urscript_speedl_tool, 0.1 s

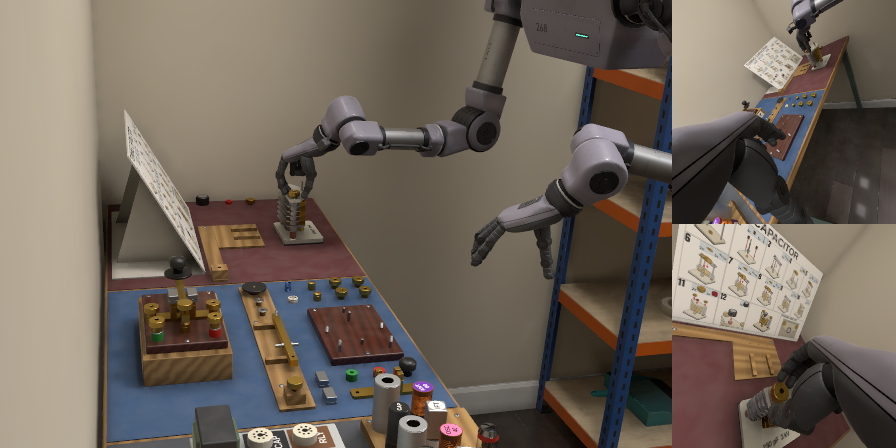R -65 590 1831, -4 100 3, -89 -5 44, 32, tips 15 23 124, 23 70 125, 5 70 125, -11 39 63, -27 39 55. L 329 532 1304, -5 100 2, 91 5 -42, 96, tips 15 12 123, 26 -105 124, 5 -106 125, -16 -106 122, -40 -102 103. Base. Camera 721, 2 34 94, 100 -5 0

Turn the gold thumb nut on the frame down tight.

speedl(in_tool([-0.001, 0.009, 0.004, -0.02, 0.09, -2.10]), a=5) # right
rq_move(171) # right
set_thumb([0.000, 0.000, 0.000]) # right
set_index([0.000, 0.000, 0.000]) # right
set_middle([0.000, 0.000, 0.000]) # right
set_ring([0.000, 0.000, 0.000]) # right
set_little([0.001, -0.003, 0.010]) # right
speedl(in_tool([0.000, 0.000, 0.000, 0.00, 0.00, 0.00]), a=5) # left
rq_move(0) # left
set_thumb([0.000, 0.000, 0.000]) # left
set_index([0.000, 0.000, 0.000]) # left
set_middle([0.000, 0.000, 0.000]) # left
set_ring([0.000, 0.000, 0.000]) # left
set_little([0.000, 0.000, 0.000]) # left
set_base([0.000, 0.000, 0.00])
